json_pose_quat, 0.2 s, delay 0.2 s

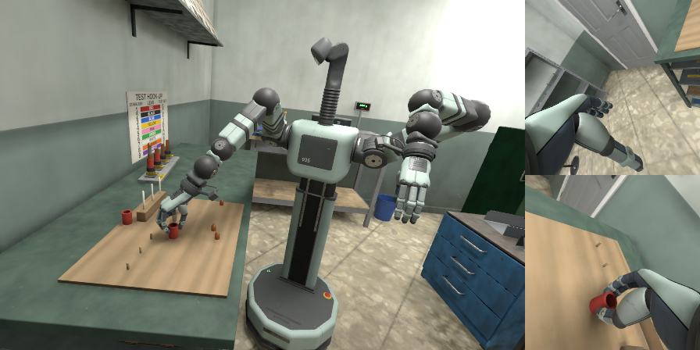R 619 -289 47, 0 0 -100, 81 -59 0, 21, tips 13 22 104, 20 56 106, 5 56 105, -8 35 48. L 505 268 242, 0 0 -100, -100 0 0, 81, tips 13 10 103, 18 -89 104, 3 -89 105, -11 -90 102. Base. Camera 1077 158 455, -87 -35 -34, -41 91 11
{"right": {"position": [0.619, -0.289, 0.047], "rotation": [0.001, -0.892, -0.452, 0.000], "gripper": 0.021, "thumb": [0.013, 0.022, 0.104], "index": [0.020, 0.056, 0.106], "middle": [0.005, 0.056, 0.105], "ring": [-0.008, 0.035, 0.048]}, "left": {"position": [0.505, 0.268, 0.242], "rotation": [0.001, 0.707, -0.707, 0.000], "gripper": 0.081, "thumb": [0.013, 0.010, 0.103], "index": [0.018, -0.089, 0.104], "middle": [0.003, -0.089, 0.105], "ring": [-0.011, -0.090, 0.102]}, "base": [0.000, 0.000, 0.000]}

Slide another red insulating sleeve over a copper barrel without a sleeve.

{"right": {"position": [0.585, -0.327, 0.102], "rotation": [0.005, -0.896, -0.444, 0.000], "gripper": 0.007, "thumb": [0.014, 0.031, 0.102], "index": [0.019, 0.050, 0.104], "middle": [0.005, 0.053, 0.103], "ring": [-0.008, 0.035, 0.047]}, "left": {"position": [0.504, 0.267, 0.242], "rotation": [0.001, 0.707, -0.707, -0.001]}}
